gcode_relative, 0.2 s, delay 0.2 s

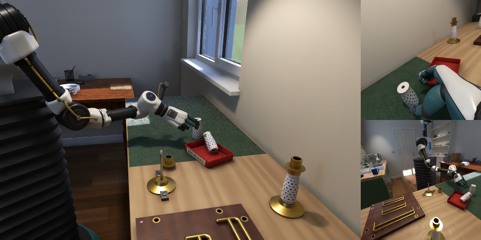R 612 -378 92, 77 -2 -64, -3 -100 0, 61, tips 14 9 124, 24 85 125, 6 84 125, -10 41 66, -21 39 60. Base. Camera -187 -1067 526, 68 64 -37, 69 -72 2

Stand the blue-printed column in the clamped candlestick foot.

G91 G1 X14.4 Y0.4 Z-11.1 A0.0 B0.0 C0.0 S61.1
